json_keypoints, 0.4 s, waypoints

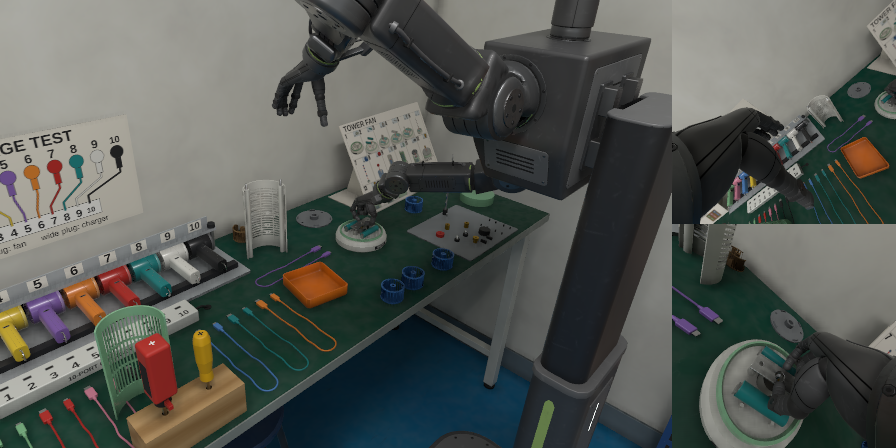R 578 -108 852, 3 5 -100, 100 2 3, 11, tips 14 22 91, 15 54 91, 5 38 53, -8 34 48, -18 34 44. L 415 255 1285, 0 0 -100, -100 0 0, 81, tips 13 10 103, 18 -89 104, 3 -90 105, -11 -90 102, -24 -88 86. Base. Camera -315 904 1582, 62 -62 -48, -70 -71 2
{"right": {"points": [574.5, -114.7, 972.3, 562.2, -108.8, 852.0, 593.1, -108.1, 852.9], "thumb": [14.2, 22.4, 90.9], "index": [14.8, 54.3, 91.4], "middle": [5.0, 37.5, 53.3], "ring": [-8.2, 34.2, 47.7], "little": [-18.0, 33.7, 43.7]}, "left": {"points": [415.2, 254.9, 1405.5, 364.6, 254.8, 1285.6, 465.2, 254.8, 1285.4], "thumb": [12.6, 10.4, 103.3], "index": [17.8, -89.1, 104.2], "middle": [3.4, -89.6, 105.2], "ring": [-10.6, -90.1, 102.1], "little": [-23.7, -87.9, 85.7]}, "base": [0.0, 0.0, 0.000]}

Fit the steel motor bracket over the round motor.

{"right": {"points": [574.6, -114.2, 962.6, 567.5, -107.9, 842.6, 587.5, -107.5, 843.1], "thumb": [14.5, 31.6, 86.5], "index": [16.6, 44.4, 86.4], "middle": [5.0, 37.5, 53.2], "ring": [-8.2, 34.3, 47.4], "little": [-17.7, 33.7, 43.7]}, "left": {"points": [415.1, 254.7, 1405.5, 364.5, 254.7, 1285.6, 465.1, 254.7, 1285.4]}, "base": [0.0, -0.1, 0.000]}
